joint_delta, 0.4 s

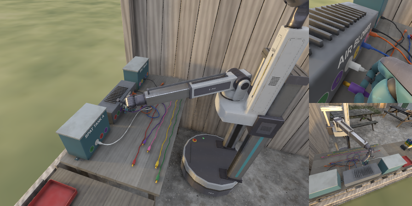R joints -22 81 275 -38 -81 131, 823 183 39, 39 6 -92, -8 -99 -9, 0, tips 18 36 104, 19 60 103, 7 32 69, -8 28 64, -17 31 56. Torso joints 662. Base. Camera 417 1093 902, 15 -77 -62, -98 -21 2

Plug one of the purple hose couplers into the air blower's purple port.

R500501499500500500501t500508494i502490494m500500499r500500498l500500500
